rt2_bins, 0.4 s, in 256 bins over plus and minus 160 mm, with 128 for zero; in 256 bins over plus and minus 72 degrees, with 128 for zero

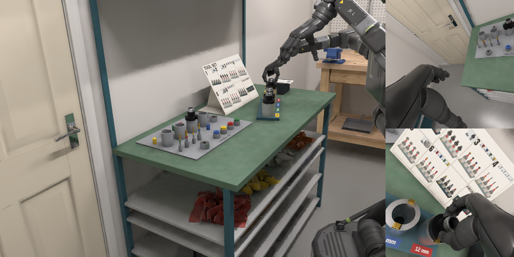R 489 -529 130, 1 -2 -100, 98 -19 2, 28, tips 18 24 124, 25 66 126, 8 68 125, -10 43 56, -22 42 51. L 408 290 422, 0 0 -100, -97 -25 0, 96, tips 15 12 123, 21 -106 124, 4 -106 125, -13 -107 122, -28 -104 102. Base. Camera 523 1570 668, 20 -91 -37, -98 -19 -5

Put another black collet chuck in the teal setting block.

0 128 128 127 128 128 128 221 128 128 128 128 128 128 128 128 128 128 128 128 128 128 128 128 128 128 128 128 128 0 128 128 128 128 128 128 128 128 128 128 128 128 128 128 128 128 128 128
